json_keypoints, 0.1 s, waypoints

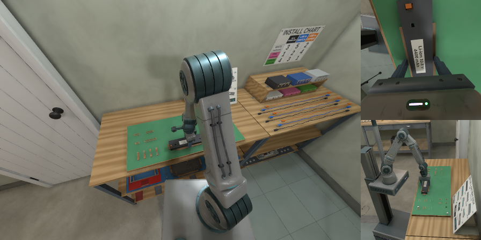R 416 93 45, 1 0 -100, 97 24 1, 70. Base. Camera 2 149 720, 66 -1 -75, -2 -100 0
{"arm": {"points": [414.5, 92.8, 164.9, 372.3, 82.3, 44.4, 459.4, 103.5, 45.3]}, "base": [0.0, 0.0, 0.000]}

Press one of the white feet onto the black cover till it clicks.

{"arm": {"points": [415.0, 91.0, 178.8, 372.3, 80.3, 58.5, 459.4, 101.7, 59.1]}}
